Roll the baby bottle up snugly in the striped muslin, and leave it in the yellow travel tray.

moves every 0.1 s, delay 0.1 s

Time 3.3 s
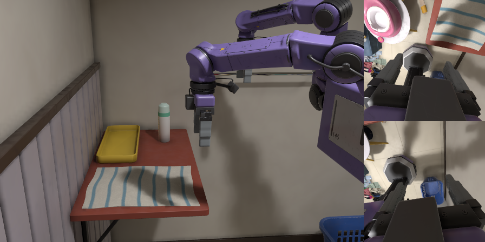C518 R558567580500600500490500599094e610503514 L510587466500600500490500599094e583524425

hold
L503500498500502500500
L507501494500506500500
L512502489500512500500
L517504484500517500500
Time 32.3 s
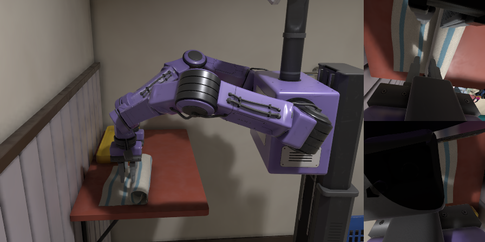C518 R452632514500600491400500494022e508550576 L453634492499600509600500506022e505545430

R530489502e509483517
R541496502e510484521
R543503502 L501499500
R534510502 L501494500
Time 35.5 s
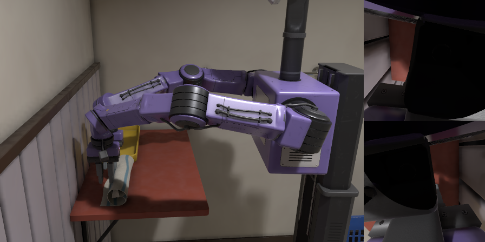C518 R434633513500600491400500495022e504563561 L436634491499600509600500506022e501556439

hold
R504494500501500502540 L499502500
R511488500501500504540 L500503500
R523489500502500508540
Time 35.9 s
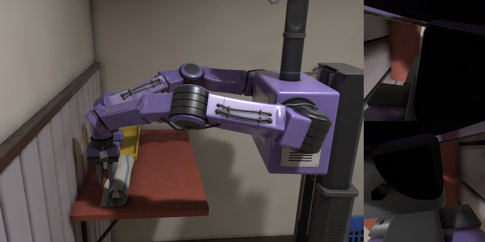C518 R436631513498600492400497495056e505559564 L435635491500600509600500506022e501556439

R535495500503500511529e510463534
R543501500504501512500 L500500500
R545504499503501512500
R542508499503500511500
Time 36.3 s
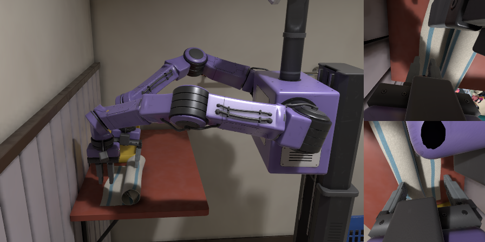C518 R449631513483598496402482495085e509545575 L435635491499600509600500506022e501556439

R536511500503500509500 L500498498500500500538
R527516501502500505500e505489500 L502487490
R516519501501500502500e500500499 L505475480
R499512500e496508499 L516469471
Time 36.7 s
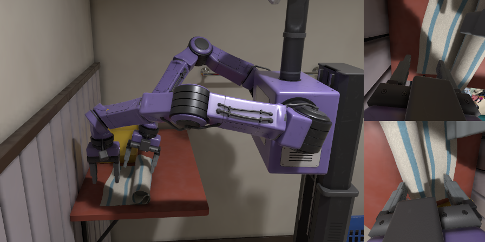C518 R460636514474597498404474495085e512539575 L436631488499600509600500506060e502553435

R486503499 L529470467
R477496498 L542474469
R475496498 L551479475e527471454
R474497498 L557485481499501499500e528476459
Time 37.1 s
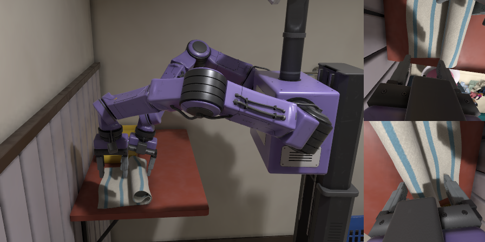C518 R453636513474597499404474495085e510543574 L449621477499600509600501506060e510541419

R474499499 L559489486e529479463
R474501499 L560492489e529481468
R474502499 L562494492e529484471
R475504499 L563496493e528487474
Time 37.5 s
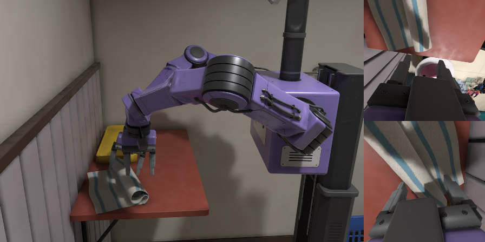C518 R444636513475597499403475495085e508548571 L471617472499600509600501505060e521534406

R475505497 L561497495e527489478
R474503488 L555499497e524491482
R474501479 L546500499e519494487
R480507481 L529500499
